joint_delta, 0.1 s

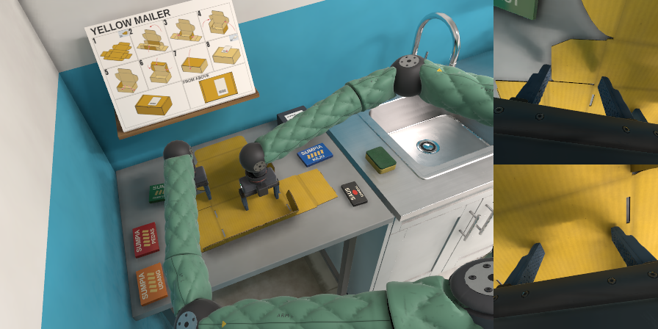R joints 88 -3 -104 78 90 -77 93, 735 289 16, 1 -2 -100, -20 -98 2, 98. L joints 57 50 -52 82 71 -100 7, 858 466 33, -6 -4 -100, -29 -96 6, 70. Torso joints 740. Base. Camera 70 628 956, 64 -29 -71, -52 -84 -12

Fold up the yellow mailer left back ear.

R493493496487505493492501 L500498499496499501498500 T499 B500500500
